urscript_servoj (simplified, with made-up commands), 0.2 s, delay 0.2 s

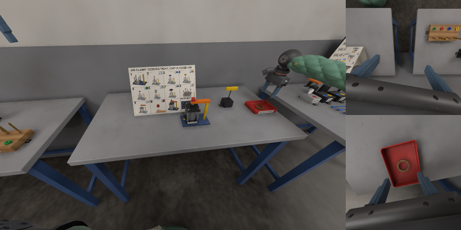R joints 94 59 -90 80 -89 93 -82, 868 -538 126, 1 0 -100, 97 22 1, 66. L joints 12 121 2 100 123 -99 10, 546 655 448, 0 0 -100, 0 100 0, 110. Torso joints 574. Base. Camera 144 9 502, 76 8 -65, 10 -99 0
right: servoj([1.6424, 1.0269, -1.5717, 1.4000, -1.5485, 1.6232, -1.4237])
right: rq_move(101)
left: servoj([0.2131, 2.1091, 0.0386, 1.7426, 2.1432, -1.7211, 0.1692])
left: rq_move(0)
set_torso([0.574])
set_base([0.000, 0.000, 0.0000])

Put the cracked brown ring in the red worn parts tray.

right: servoj([1.6945, 1.0210, -1.5905, 1.3902, -1.5262, 1.6564, -1.4264])
left: servoj([0.2114, 2.1103, 0.0402, 1.7407, 2.1443, -1.7218, 0.1684])
set_torso([0.573])
set_base([0.000, 0.000, 0.0001])
